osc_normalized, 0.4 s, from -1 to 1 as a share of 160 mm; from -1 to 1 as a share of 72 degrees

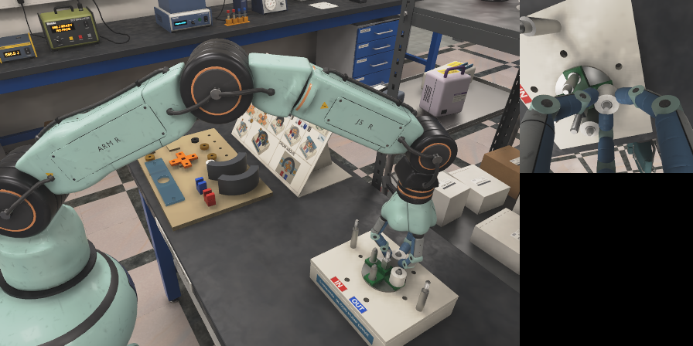R 461 -454 102, -1 0 -100, 45 -89 -1, 21, tips 0 -18 146, 17 10 146, -16 9 146. Base. Camera -112 -650 691, 58 58 -58, 70 -72 -3

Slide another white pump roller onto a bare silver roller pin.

[0.000, 0.000, 0.000, 0.000, 0.000, 0.000, 0.67, 0.000, -0.086, 0.035, 0.100, 0.057, 0.045, -0.114, 0.068, 0.057, 0.000, 0.000, 0.000]
